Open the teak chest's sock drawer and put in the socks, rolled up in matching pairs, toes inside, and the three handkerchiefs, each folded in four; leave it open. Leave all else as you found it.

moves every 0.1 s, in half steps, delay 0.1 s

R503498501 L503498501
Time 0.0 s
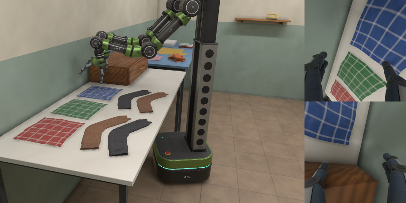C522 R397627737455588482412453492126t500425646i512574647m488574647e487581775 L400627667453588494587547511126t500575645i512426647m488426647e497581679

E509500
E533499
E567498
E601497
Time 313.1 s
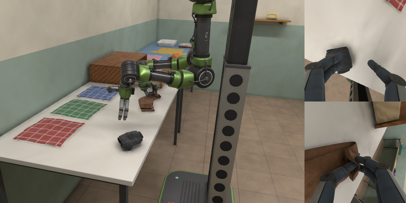C522 R506654673552570549550428548000t500495642i512508645m488509646e569584646 L467629528487599498485500599060t500539646i512462647m488462646e558584540

R502494500469500534500t500509496i500493497m500490496
R500494500470500531500t500505498i500495498m500493497
R500496500474500529500t500497501i500501500m500499499
R500498498475500526500t500492503i500505502m500504501
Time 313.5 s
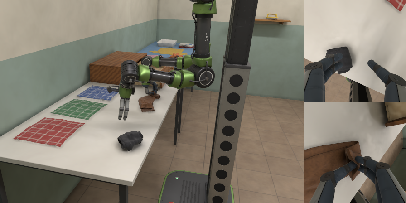C522 R506654673538586536562448559000t500495642i512508645m488509646e578584644 L467629528486599498485500599060t500539646i512462647m488462646e558584540

R500498500477500526500t500489503i500507502m500506501
R502498498477500526500t500490503i500507502m500506501
R502498500477500526500t500494501m500505500
R502500500477500526500i500502500
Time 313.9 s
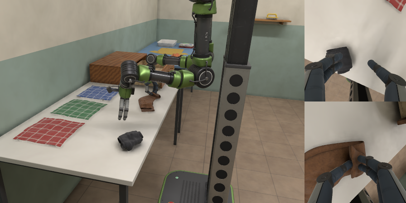C522 R505654672524594523568466565013t500484646i512515647m488514647e583583642 L467629528487599498485500599060t500539646i512462647m488462646e558584540

R500500500477500526500t500498500i500502500m500503500
R502502500475500526500m500502500
R502502498475500526500t500497500i500504500m500503500
R502504500474500529500
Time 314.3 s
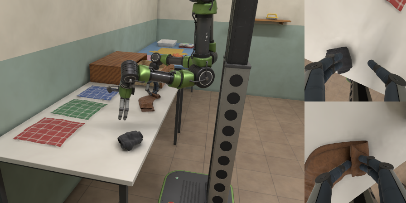C522 R504654672510599510572486568018t500482646i512517647m488517647e587583639 L467629528487599498485500599060t500539646i512462647m488462646e558584540

R502504500474500529500
R502502500480500521500
hold
hold
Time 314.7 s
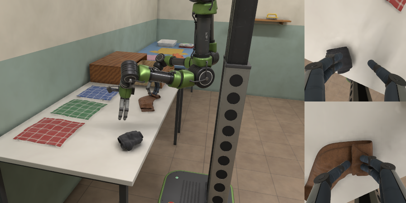C522 R504655671495600496572506569023t500480646i512520647m488519646e587583636 L467629528486599498485500599060t500539646i512462647m488462646e558584540

hold
hold
R502492502t500499500i500501500m500501500
R502484502t500498499i500502499m500502500
R503478503
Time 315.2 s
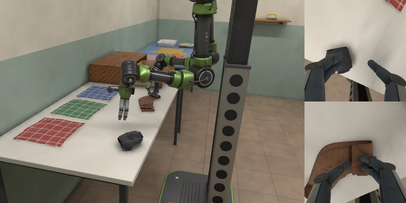C522 R504654671495600495572507569024t500479646i512520647m488520646e587583635 L467629528487599498485500599060t500539646i512462647m488462646e558584540

R505476503t500497500i500503500m500503500
R507476503503500497500
R507478505506500492500t500496500i500504500m500504500
R508478506510500490500t500497500i500503500
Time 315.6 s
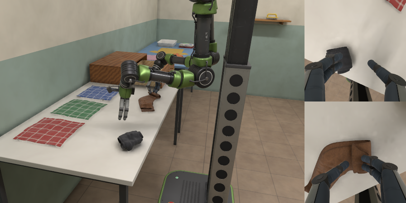C522 R505650672496600496572506569029t500476645i512523646m488522647e588582635 L467629528487599498485500599060t500539646i512462647m488462646e558584540

R508478506511500487500t500496500i500504500m500504500
R508478506512500489500
R508480506510500490500
R507486505506500492500
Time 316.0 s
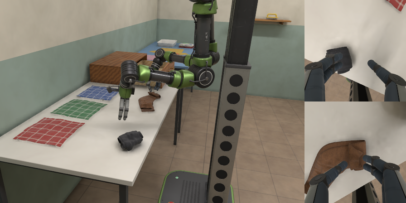C522 R506647673502600503573496569037t500473645i512526646m488526647e588582636 L467629528487599498485500599060t500539646i512462647m488462646e558584540

hold
hold
hold
R505500503498500502500
R508500508495500507500
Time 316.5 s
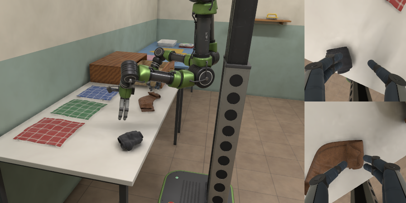C522 R507646674505600505572493569038t500472645i512527646m488527647e588582636 L467629528487599498485500599060t500539646i512462647m488462646e558584540

R515504513490500510500
R518508516487500513500
R519514518486500518500
R519518518484500520500
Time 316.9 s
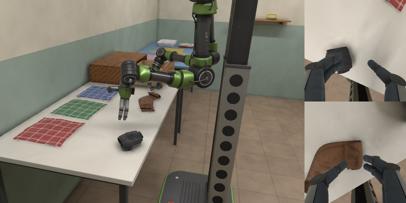C522 R508646675500600500573500569038t500472645i512527646m488527647e588582634 L467629528487599498485500599060t500539646i512462647m488462646e558584540

R516524515482500520500
R513530513482500519500
R508536508485500516500
R505540505490500510500
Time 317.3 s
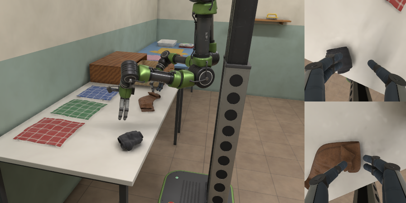C522 R510650678489599490572515568038t500472645i512527646m488527647e586582632 L467629528486599498485500599060t500539646i512462647m488462646e558584540

R504538501
R502532500
hold
R502508500
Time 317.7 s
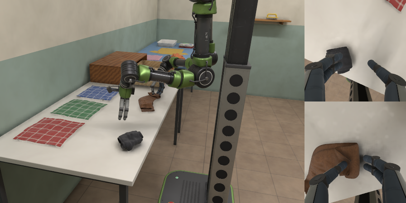C522 R511656678485598485571521567038t500472645i512527646m488527647e584583633 L467629528486599498485500599060t500539646i512462647m488462646e558584540

R502502500
hold
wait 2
R500500498497500503500t500503500i500498500m500498500
R499500496495500505500t500510497i500492498m500492498
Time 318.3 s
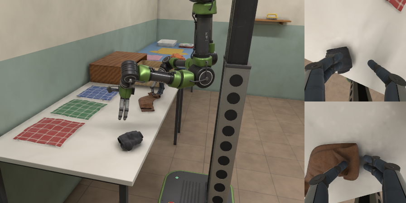C522 R511658678485598486571521567038t500472645i512527646m488527647e583583634 L467629528486599498485500599060t500539646i512462647m488462646e558584540

R497500497494500508500t500504500i500495500m500495500
R497500497494500508500t500507498i500494499m500494499
R497500497494500508500t500500501i500499501m500499501
R497500495494500508500t500505499i500496499m500496499
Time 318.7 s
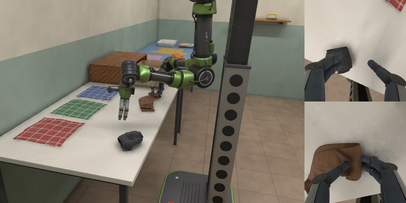C522 R510658678481596482570526566025t500479644i512521646m488521646e583583634 L467629528486599498485500599060t500539646i512462647m488462646e558584540

R497500495492500508500t500516494i500487496m500487496
R497500495488500511500t500527487i500478491m500477491
R497500497487500513500t500526486i500478491m500478491
R497500497487500515500t500520490i500482493m500482493
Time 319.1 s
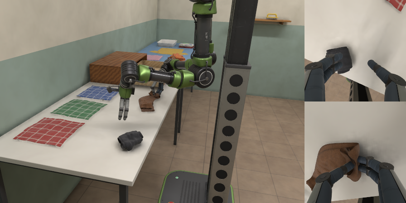C522 R509658677476594477568533565004t500490640i512512643m488512643e582583634 L467629528486599498485500599060t500539646i512462647m488462646e558584540

R497500497487500515500
R497500497489500513500m500483493
R497500495495500505500t500521489i500483492m500482492
R496496493503500495500i500482492
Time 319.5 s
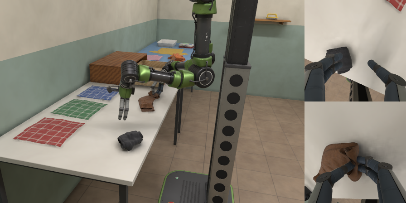C522 R508658676468590470565543562003t500490641i512511644m488511644e580583636 L467629528486599498485500599060t500539646i512462647m488462646e558584540

R494494491511500487500
R494494493513500487500
R497494495510500490500m500481491
Rt500521488
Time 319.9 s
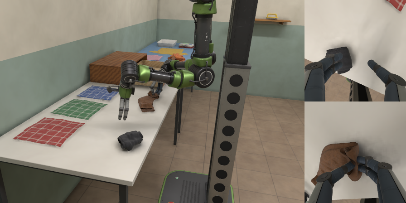C522 R507657675474593475568536564003t500491641i512511644m488511644e582583635 L467629528486599498485500599060t500539646i512462647m488462646e558584540

hold
hold
R500498500504500499500
R500496498505500497500
R500494498510500491500
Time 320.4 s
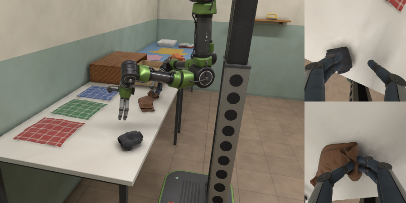C522 R507657675476594477568534565003t500491641i512511644m488511644e582583634 L467629528487599498485500599060t500539646i512462647m488462646e558584540

R502494498511500487500
R500492498515500484500
R500490498516500482500
R500488498518500481500
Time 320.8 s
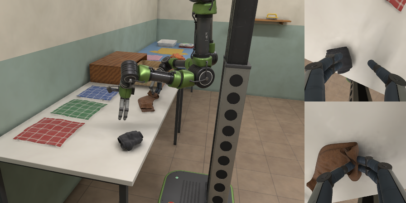C522 R507656675482597483570525567003t500491641i512511644m488511644e584583634 L467629528486599498485500599060t500539646i512462647m488462646e558584540

R500488498520500479500
R497488497520500481500
R497490497518500481500i500481491
R497490497518500481500
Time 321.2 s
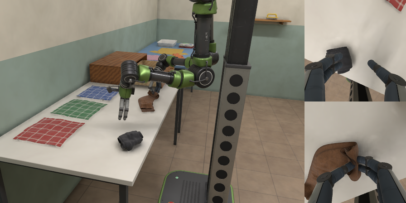C522 R507654675493600494572509569003t500491641i512511644m488511644e586583634 L467629528486599498485500599060t500539646i512462647m488462646e558584540

R499490496518500481500
R497490495520498481500
R497490495520496481500m500480491
R495490495518496481500
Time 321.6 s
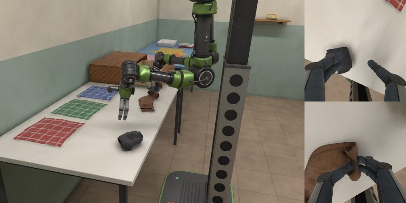C522 R506653674504600505572494569003t500492641i512511644m488511645e587583636 L467629528487599498485500599060t500539646i512462647m488462646e558584540

R494490493518498481500
R494490493518498480500t500521489m500480490
R496492491518496480500
R494492493518496481500
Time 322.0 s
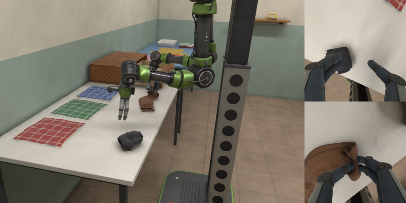C522 R505651673515598516569478569002t500492641i512511645m488511645e586583639 L467629528487599498485500599060t500539646i512462647m488462646e558584540

R494492493520496481500i500480491m500479490
R494492493520496481500t500521488
R494494491520496481500i500479490
R494494491518496481500
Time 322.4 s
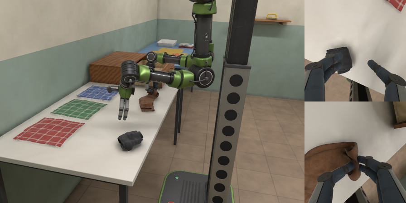C522 R505650673526593527564463567002t500492641i512512645m488511646e583584642 L467629528487599498485500599060t500539646i512462647m488462646e558584540

R496494491518496481500
R494494491521494483500
R494494491521494483500
R494496491521494483500
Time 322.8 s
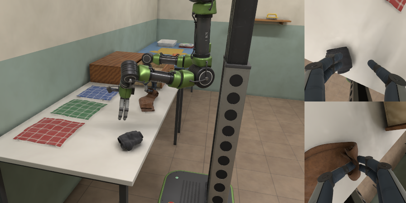C522 R503649671535586538558449563002t500493641i512512645m488512646e579584644 L467629528487599498485500599060t500539646i512462647m488462646e558584540

R494496491521494483500
R494498491521494483500m500478489
R493498489519494483500
R493498489519494483500
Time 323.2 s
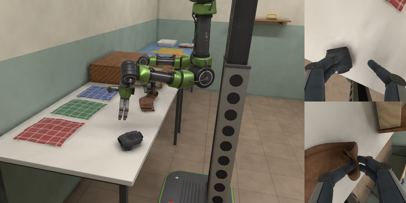C522 R502648670541577550550436558002t500493641i512512645m488512646e574584645 L467629528486599498485500599060t500539646i512462647m488462646e558584540

R493498489519494483500
R493500489521494483500
R493502489521494483500
R493504489521492485500
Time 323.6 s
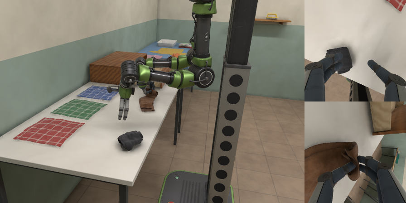C522 R501648669546566559541425552002t500493641i512512645m488511646e568584645 L467629528486599498485500599060t500539646i512462647m488462646e558584540

R493504489521492485500
R493506489521492485500
R491508486521492485500
R488512482518490488500
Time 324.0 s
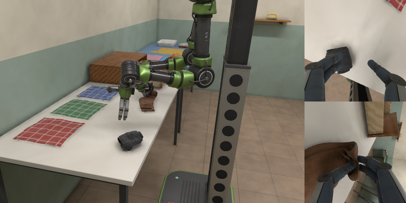C522 R500649667549554569531416543001t500493640i512512645m488512646e561583644 L467629528486599498485500599060t500539646i512462647m488462646e558584540

R487514480512488491500
R487516480507488494500
R490516484502490498500
R495512489500494500500
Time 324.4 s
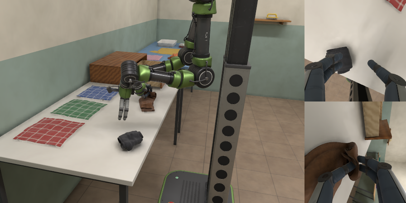C522 R497651664548544576523410537001t500493640i512512645m488512646e555582642 L467629528487599498485500599060t500539646i512462647m488462646e558584540

hold
hold
hold
hold
hold
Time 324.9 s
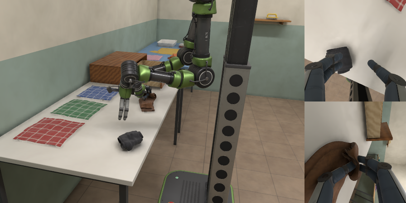C522 R497652663546544577522410538001t500493640i512512645m488512646e554582641 L467629528487599498485500599060t500539646i512462647m488462646e558584540

R500500502
hold
R500498502
R502498502
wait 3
R499500496493500504500
R496502491486500509500
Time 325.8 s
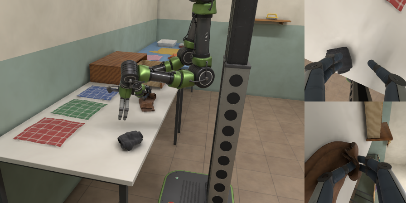C522 R497652663546544577522410538001t500493640i512512645m488512646e554582642 L467629528486599498485500599060t500539646i512462647m488462646e558584540

R493502485480500513500
R493502485478500513500
R495500489476500514500
R497500495476500514500
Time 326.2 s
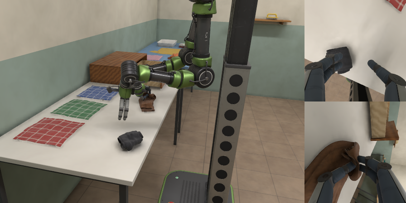C522 R495653661543554573527416546001t500493640i512512645m488512646e557582642 L467629528487599498485500599060t500539646i512462647m488462646e558584540

R499498496476500514500t500520489
R502498498478500513500t500518490i500480490m500480490
R502498498478500513500t500514494i500484493m500484493
R502498500478500513500t500512495i500486494m500486494
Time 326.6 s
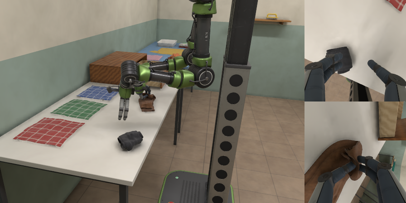C522 R494653660538566565534425557001t500493641i512512645m488511646e562583644 L467629528487599498485500599060t500539646i512462647m488462646e558584540

R500498498477500515500t500508498i500490496m500490496
R500498498475500516500t500498502i500498499m500498499
R499500496473500516500t500492504i500503501m500503501
R502500498471500517500t500490503i500505501m500505501
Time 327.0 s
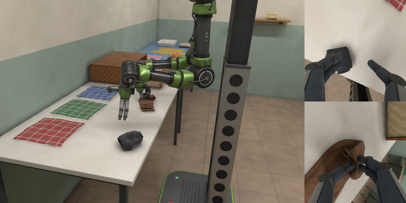C522 R494653659532577555539436566004t500491643i512512646m488512646e568584645 L467629528487599498485500599060t500539646i512462647m488462646e558584540

R500500498471500517500t500491502i500505501m500506501
R500500498471500517500t500493501i500505500m500505500
R500500498468500520500t500497500i500502500
R502500498464500522500t500498500i500502500m500502500
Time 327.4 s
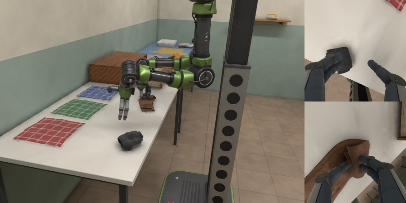C522 R494654658525588541545452576019t500481646i512517647m488517647e573584645 L467629528486599498485500599060t500539646i512462647m488462646e558584540

R502498500462500523500
R502498500462500523500m500501500
R502498500473500516500
hold
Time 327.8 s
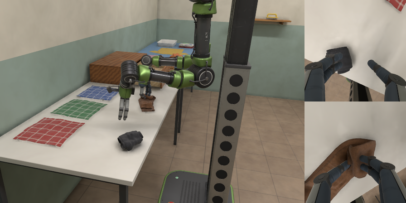C522 R493654657513597521549475583022t500479646i512519647m488519647e579584644 L467629528486599498485500599060t500539646i512462647m488462646e558584540

hold
hold
hold
hold
hold
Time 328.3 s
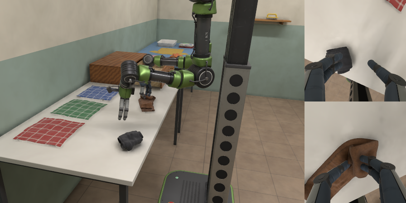C522 R493654657509598515550482585023t500479646i512519647m488519647e580584644 L467629528486599498485500599060t500539646i512462647m488462646e558584540

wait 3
R500498500i500501500
R502490502497500503500m500501500
R503480503495500503500t500499500i500502500m500502500
R505474505491500506500
R506472507491500506500t500496500i500504500m500503500
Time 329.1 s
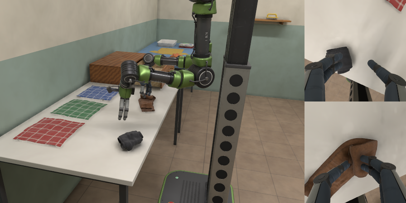C522 R493652657508599513550484585025t500479646i512520647m488521647e580584644 L467629528487599498485500599060t500539646i512462647m488462646e558584540

R507472511491500506500m500503500
R509474514489500507500i500503500m500503500
R512476516489500507500t500496500i500504500m500504500
R514478517489500507500
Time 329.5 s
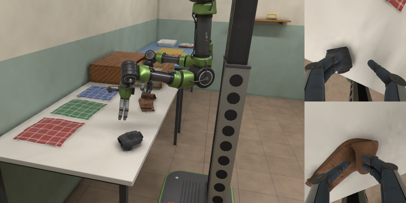C522 R494648659504600508551491586031t500475646i512524647m488524647e582584643 L467629528486599498485500599060t500539646i512462647m488462646e558584540

R512478518489500507500t500495500i500505500m500505500
R512478518489500507500
R509484512
R506490507
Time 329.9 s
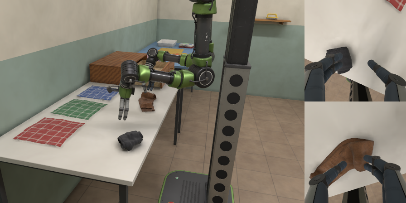C522 R496644662500600501551499586041t500470646i512528647m488528647e583583641 L467629528487599498485500599060t500539646i512462647m488462646e558584540

hold
hold
hold
R506500507497500503500
R512502516493500504500
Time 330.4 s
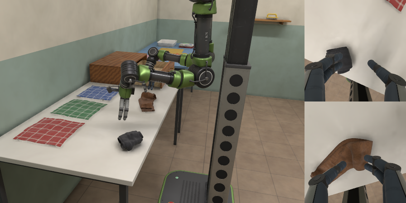C522 R496644662500600500551500586042t500470646i512529647m488529647e583583641 L467629528487599498485500599060t500539646i512462647m488462646e558584540

R518504527487500507500
R522510534484500510500
R521516538480500513500
R521524538478500513500
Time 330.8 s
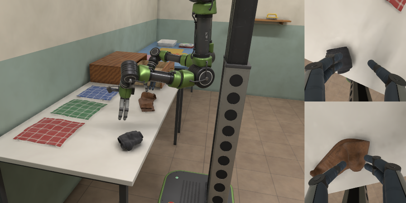C522 R499645667496600493551508586042t500470646i512529647m488529647e583583640 L467629528487599498485500599060t500539646i512462647m488462646e558584540

R519530531476500514500
R515536523478500513500
R511542512487500507500
R505546505500500500500
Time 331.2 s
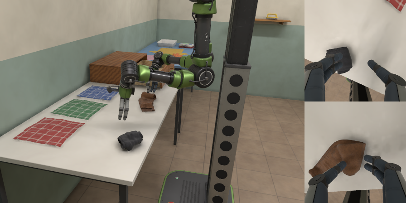C522 R501650671488597480550523584042t500470646i512529647m488529647e580584640 L467629528487599498485500599060t500539646i512462647m488462646e558584540

R502542500507500496500
R502534498509500496500
R502520498
hold
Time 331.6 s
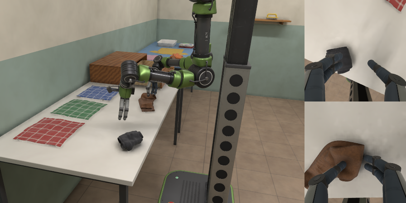C522 R501657672489598482550521584042t500470646i512529647m488529647e579584641 L467629528486599498485500599060t500539646i512462647m488462646e558584540

hold
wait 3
R500500498498500500500t500501500i500499500m500499500
R499500496497500503500t500507498i500495499m500495499
R499500496495500503500t500504500i500496500m500496500
